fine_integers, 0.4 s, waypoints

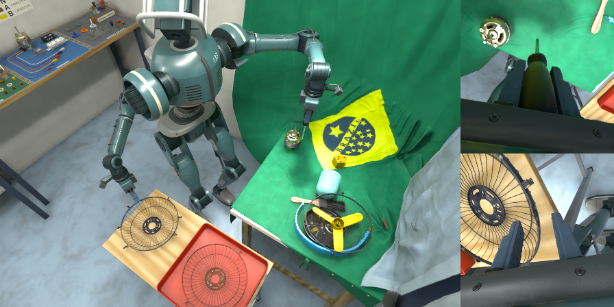R 30 -416 722, 40 -4 -92, -91 11 -40, 35. L 448 233 1047, 0 -1 -100, 45 -89 1, 29. Base. Camera 804 -523 1820, -46 42 -78, 71 70 -4
3021,-41593,72241,-18749,21202,-4411,3529,44849,23319,104718,30461,7257,-25,2943,0,0,0

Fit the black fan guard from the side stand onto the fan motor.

4802,-42202,68943,-18705,21165,-4351,29,44844,23312,104746,30463,7257,-24,0,0,-5,0
